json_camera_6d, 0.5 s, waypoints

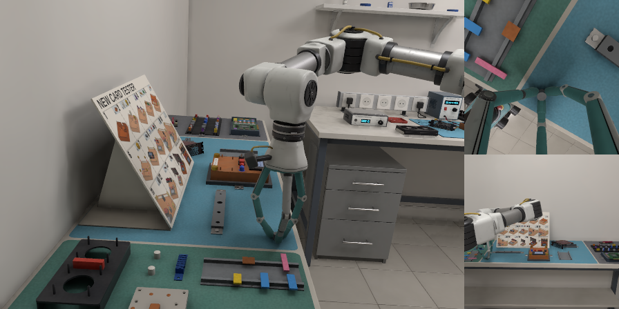R 92 162 770, -6 95 30, -4 -31 95, 11, tips 0 -12 199, 11 6 199, -10 6 199. Base. Camera 398, 6 -95 -31
{"arm": {"position": [0.092, 0.162, 0.770], "rotation": [-0.998, -0.043, -0.054, -0.039, -0.305, 0.951], "gripper": 0.011, "thumb": [0.000, -0.012, 0.199], "index": [0.011, 0.006, 0.199], "middle": [-0.010, 0.006, 0.199]}, "base": [0.000, 0.000, 0.000]}

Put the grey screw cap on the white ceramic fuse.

{"arm": {"position": [0.092, 0.145, 0.765], "rotation": [-0.998, -0.046, -0.053, -0.036, -0.306, 0.951], "gripper": 0.000, "thumb": [0.000, -0.007, 0.196], "index": [0.003, 0.001, 0.196], "middle": [-0.002, 0.001, 0.196]}, "base": [0.000, 0.000, 0.000]}
